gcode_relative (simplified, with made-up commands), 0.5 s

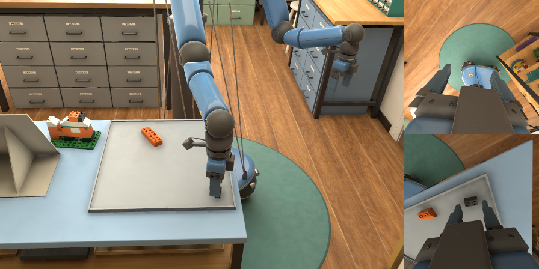R 602 -508 903, 0 0 -100, 61 -79 0, 47. L 551 217 940, 0 0 -100, 0 -100 0, 94. Base. Camera 1158 -1092 1698, -58 55 -60, 67 74 2

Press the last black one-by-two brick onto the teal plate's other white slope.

T1 G91 G1 X-0.3 Y0.1 Z-14.3 A0.2 B0.1 C-0.1 S21.4
